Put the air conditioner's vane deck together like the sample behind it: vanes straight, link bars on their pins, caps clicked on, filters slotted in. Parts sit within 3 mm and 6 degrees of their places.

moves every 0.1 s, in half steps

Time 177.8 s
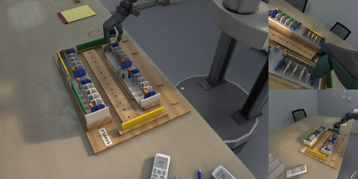C546 R474664483501599485407496464007t515529622i515566623m507537587r491531578l482532570e522614504

hold
hold
R481490499502500501500
R460480498504498501500
R430484498504496500500
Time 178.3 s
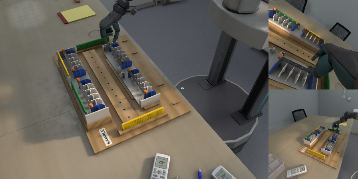C546 R469662483501599487407496463007t515529622i515566623m507537587r491531578l482532570e519612504

R406494500506496500500
R392500499506496500500
R390500498506496500500
R388500497508496503500
R390500498508496503500
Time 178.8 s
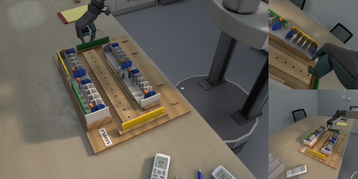C546 R440661483502600493409499459007t515529622i515566623m507537587r491531578l482532570e491611502

R390500498508496503500
R389500500506496502500
R390504498506496502500
R394514499508496503500
R413542498
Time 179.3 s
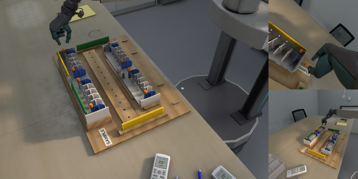C546 R412663483501600499411501455007t515529622i515566623m507537587r491531578l482532570e462611500

R439568499504498501500
R468578499
R489572500
R500556500
R502542501
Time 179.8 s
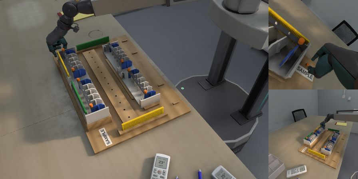C546 R406681483501600500411501454007t515529622i515566623m507537587r491531578l482532570e453626499

R500522500
hold
hold
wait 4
R503498499
hold
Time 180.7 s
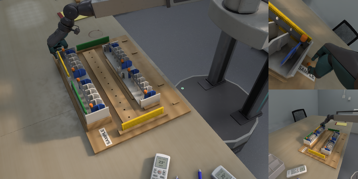C546 R406683483501600500411501455007t515529622i515566623m507537587r491531578l482532570e453629499

R500500500
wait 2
R501504498
R503508497
R503512499
R500512500
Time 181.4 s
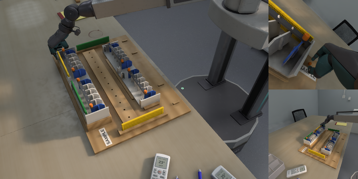C546 R407684483501600500411501455007t515529622i515566623m507537587r491531578l482532570e454630499

R500512500
R500510500
hold
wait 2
Rt500503500
Rt500505500i500499500
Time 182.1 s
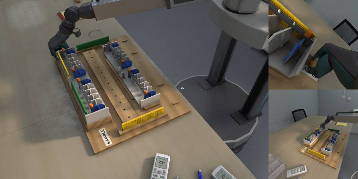C546 R407686483501600500411501455007t515530622i515566623m507537587r491531578l482532570e454632499

hold
Rt500504500i500498500
Rt500504500i500498500
Ri500497500
Rt500503500i500496499
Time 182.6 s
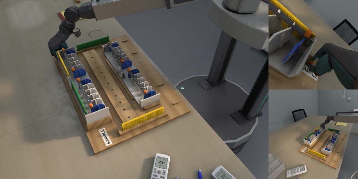C546 R407686483501600500411501455000t515536622i516564622m507537587r491531578l482532570e454632499

Rt500504500i501495499
Rt500504500i500497500
Rt501503498i500501500m500499499r500500499
Rt501505497i500498500m500498496r500499496l501500497
Rl502499496
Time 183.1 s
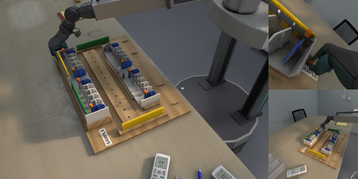C546 R407686483501600500411501455000t516539621i516563622m507536586r492531577l482532569e454632499

Rt500505499i501493499m500498496r500499496
Rm500498496r500499496l501499496
Ri501495499m500498496r500499496
Rt500507498m500499496r500499496l501500497
Rm500499496r500499496
